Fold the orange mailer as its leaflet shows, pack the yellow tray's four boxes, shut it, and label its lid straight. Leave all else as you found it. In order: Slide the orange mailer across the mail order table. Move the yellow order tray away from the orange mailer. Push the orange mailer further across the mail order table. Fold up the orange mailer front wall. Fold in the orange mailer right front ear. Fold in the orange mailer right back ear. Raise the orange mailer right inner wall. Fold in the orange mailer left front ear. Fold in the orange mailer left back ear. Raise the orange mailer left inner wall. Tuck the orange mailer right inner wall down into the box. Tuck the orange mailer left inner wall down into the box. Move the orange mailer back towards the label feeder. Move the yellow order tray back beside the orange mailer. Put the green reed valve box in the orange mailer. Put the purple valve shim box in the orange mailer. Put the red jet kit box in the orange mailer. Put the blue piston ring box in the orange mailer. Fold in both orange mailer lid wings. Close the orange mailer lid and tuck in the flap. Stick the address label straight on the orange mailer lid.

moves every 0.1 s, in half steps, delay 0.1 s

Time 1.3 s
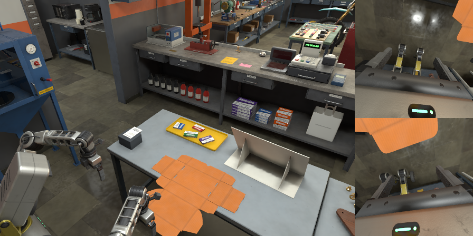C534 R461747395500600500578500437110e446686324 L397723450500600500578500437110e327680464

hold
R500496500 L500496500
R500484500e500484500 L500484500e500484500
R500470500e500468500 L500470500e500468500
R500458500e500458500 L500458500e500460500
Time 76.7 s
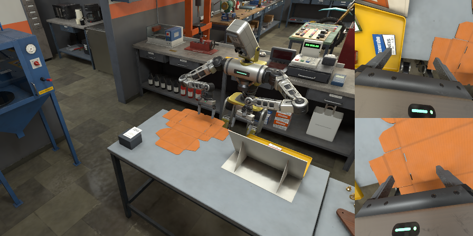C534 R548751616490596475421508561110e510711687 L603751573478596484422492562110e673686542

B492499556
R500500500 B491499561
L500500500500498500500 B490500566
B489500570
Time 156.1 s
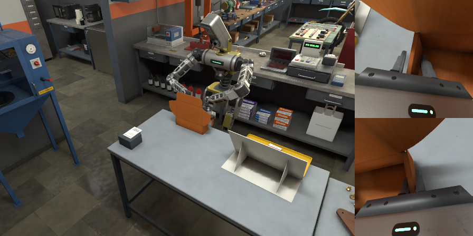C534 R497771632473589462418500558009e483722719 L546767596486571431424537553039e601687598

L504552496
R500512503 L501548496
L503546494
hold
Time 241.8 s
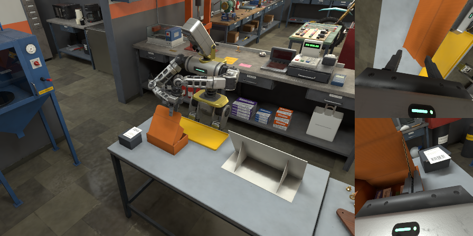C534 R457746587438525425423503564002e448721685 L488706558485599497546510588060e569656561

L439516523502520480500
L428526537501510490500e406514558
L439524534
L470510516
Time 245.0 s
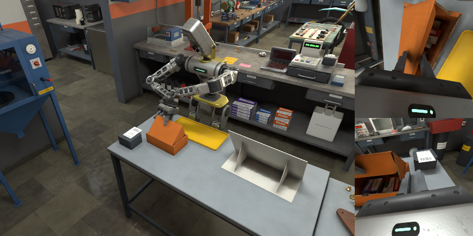C534 R454745602441523422419486557016e442716699 L478740575470587461552549570034e553663566

R476494494518484527500 L510536509479498514505
R476494494518484527500 L509528511497498500500
R476494494518484527500 L509516511518500486503
R477492495518486527500 L509512511526500480500
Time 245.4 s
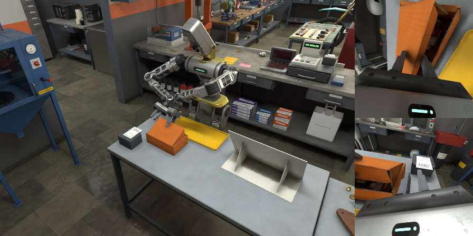C534 R449743601446522419419461543019e438710701 L480747578464579451548561564041e550667567

R477492495518486527500e485468505 L508512510527500479503e504496498
R476492494518484527500 L506512508529500477500
R476494494518484527500 L504510504529500477505
R478494494518484527500 L503512503527500479500
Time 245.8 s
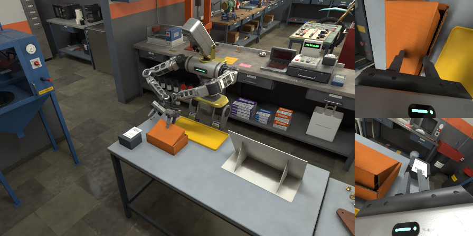C534 R444742600451522416426439527019e435703703 L482749580477592469556539574049e552667566

R476494494520484529503 L501512501526498480500
R476494494520484529500 L503510506525500482500
R476492494518484527500 L506506508522500485503
R477492495518484527500 L509506511519500485500
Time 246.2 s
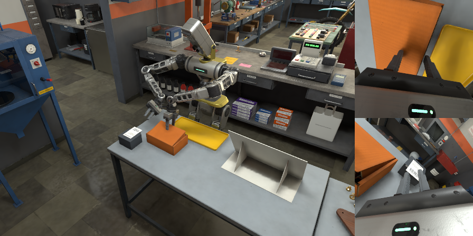C534 R439740599456525413439421508022e433697705 L482751581491599488559515579055e552671566

R476492497518484527500e492468503 L510508512518500486500
R477492495518484527500 L506512508511500491500
R476492494518484527500 L503520503
R476494494518484527500 L501522501
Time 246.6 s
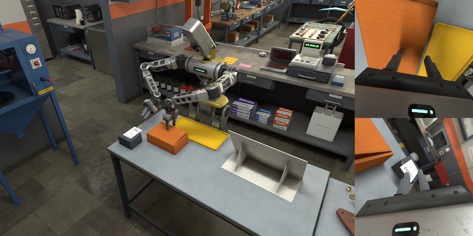C534 R434739598461528412455411492022e431691706 L484751583499600500560501580058e551674567

R477494495518484527503 L501522499
R477492495518484527500
R477494495517486526500 L501508499
R487496496509492517500
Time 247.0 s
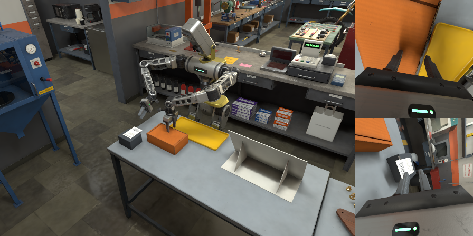C534 R428737597466533412480406473025e431686707 L484755583500600500560500580057e550677567

R496498499503498506500
hold
hold
R497532494487500505500 L501482499e499482499
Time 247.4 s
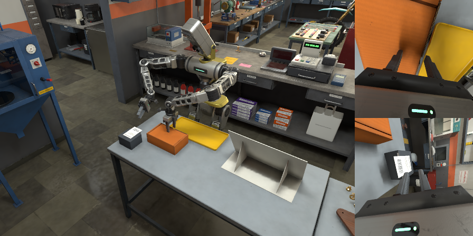C534 R427736596467534412488406468025e430684707 L484756583500600500560500580058e550677567

R495562487475500510500 L498462493500500500481
R498572487469498510500e519584474 L480456466500500500500
R497566486469498510500e521574465 L466462436501498499472
R496550475476498508500 L458466421
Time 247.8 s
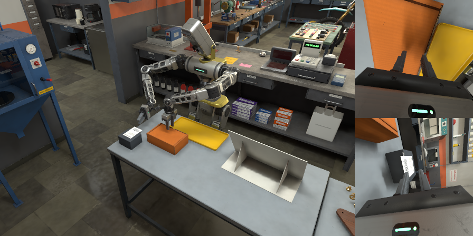C534 R425749594466516407495401485025e433696704 L481748578500600500560500580025e550673567

R491532465487500505500 L457466423500500500481
R488516465494500503500 L458468424
R489508471 L461470427497498500500
R492504482 L477480454
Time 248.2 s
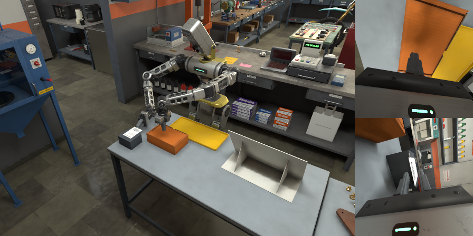C534 R424755588466506406498400494025e436706695 L473742563500600501559499580000e543674572

L492492485499500501500
hold
R500500500500500500491
hold
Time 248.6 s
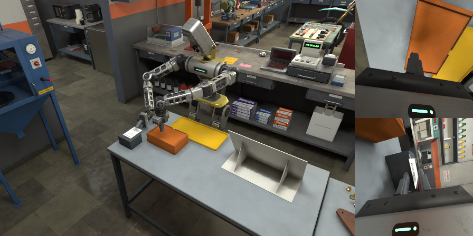C534 R423755585466506406498400494021e437706693 L470739557500600500559500581000e539675575

R500500500
R500500500500500500493
R500500500
R500500500500500500492
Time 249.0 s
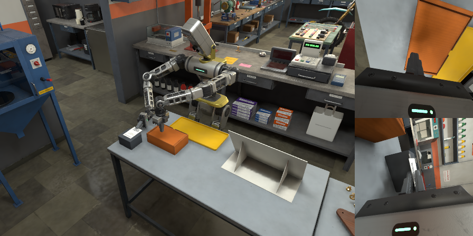C534 R423755585466506406498400495008e437706693 L470739557500600500559500581000e539675575

hold
hold
hold
hold
hold
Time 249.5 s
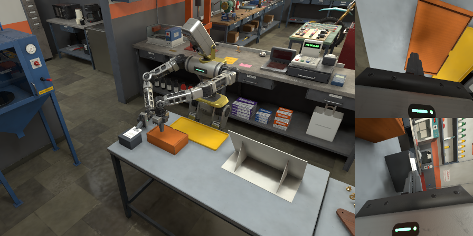C534 R423755585466506406498400495000e437706693 L470739557500600500559500581000e540675575

R503502500
hold
hold
R503488500
R504472504
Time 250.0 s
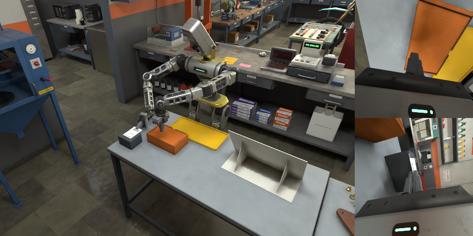C534 R423755585466505406498400495000e437707693 L470739557500600500559500581000e540675575

R515448516 L500500500
R532434527503500500500
R558446520e488472525
R581468503503500500500
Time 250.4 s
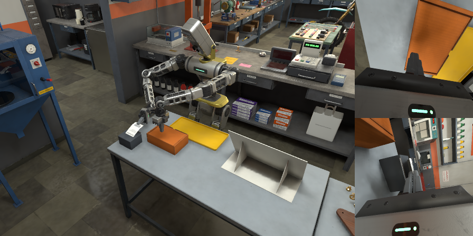C534 R427745589466507406498400494000e434701699 L470739557500600500559500581000e539675575

R592488492
R594498486501502499500
R596500484e514526455
R596500484e518528451
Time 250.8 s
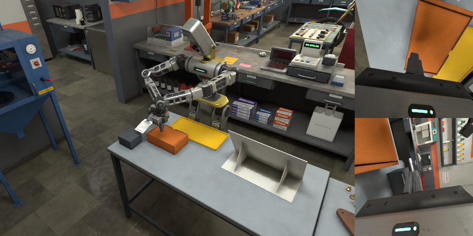C534 R446741588465509407497400492000e435703696 L470739557500600500559500581000e539675575

R596500484501500499500e522532449
R596500484e527534446
R593500484503500500500e534536445
R589500486e537534447
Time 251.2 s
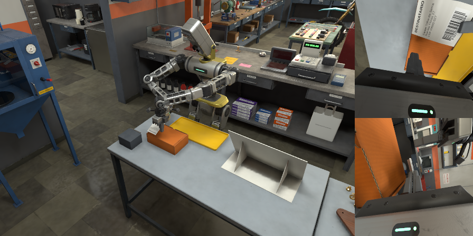C534 R464741585465510407496400491000e440710684 L470739557500600500559500581000e539675576

R553500492
R517500496
hold
hold
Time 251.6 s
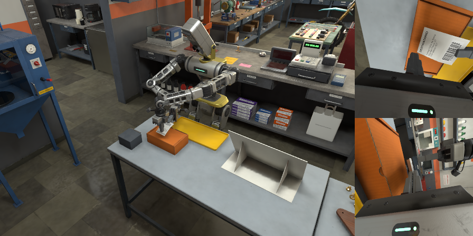C534 R479741583465511407497401490000e445714677 L470739557500600500559500581000e539675576

hold
hold
R499520499
R499540499 L500504503
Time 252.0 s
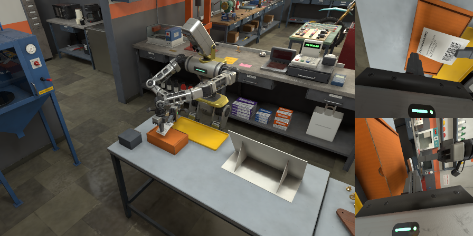C534 R479741582465511407496401490000e445714677 L470739557500600500559500581000e539675576

R501546499 L494526522
R501540499 L488550540
R501524499 L486562542e487528515
R500506500500502500500 L491562530e487528515
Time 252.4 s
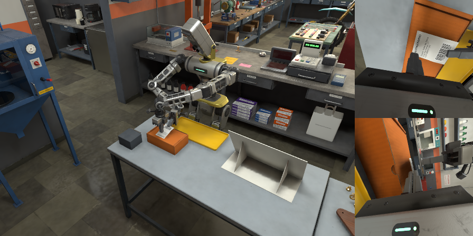C534 R479750582465511407497401490000e448718677 L469745562500600500559500581000e538678576

R500500500 L496550516e492524512
L500534506
L500516500
R500500500500498500513
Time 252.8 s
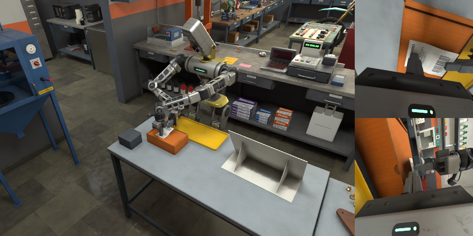C534 R479751582464510407496401490000e448719677 L468755566500600500559500581000e537682579

R500496500
R500492500
hold
hold
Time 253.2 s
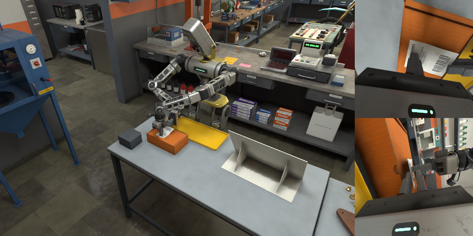C534 R479750582465510407496401490013e448718677 L468755566499600500559500581000e537682579

R499500499
R500500503
R507498520e496498504
R514496538
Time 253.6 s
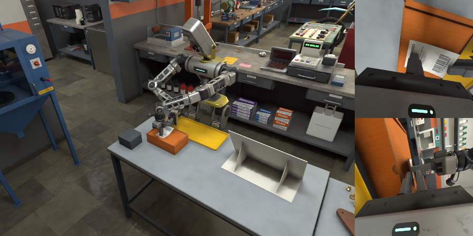C534 R479749582465510407496401490013e448718678 L468755566500600500559500581000e536682579

R516494545
R518500543503502500500
R515514525514502494500
R513530504526500489500
